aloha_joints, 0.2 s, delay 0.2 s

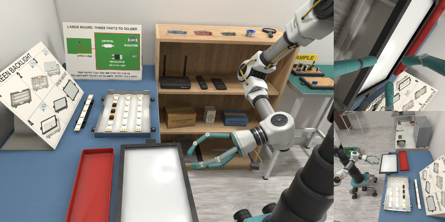R joints 11 38 -80 118 -46 -84 95, 448 -106 57, 88 -11 -46, 45 -6 89, 46, tips 0 -30 200, 26 15 199, -25 15 199. Torso joints 436. Base. Camera 689 381 618, -23 -79 -56, -97 24 5
[0.198, 0.664, -1.399, 2.061, -0.810, -1.464, 1.665, 0.27, 0.000, -0.030, 0.200, 0.026, 0.015, 0.199, -0.025, 0.015, 0.199, 0.436, 0.000, 0.000, 0.000]

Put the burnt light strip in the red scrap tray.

[0.238, 0.928, -1.277, 2.220, -0.581, -1.362, 1.659, 0.26, 0.000, -0.030, 0.200, 0.026, 0.015, 0.199, -0.025, 0.015, 0.199, 0.436, 0.000, 0.000, 0.000]
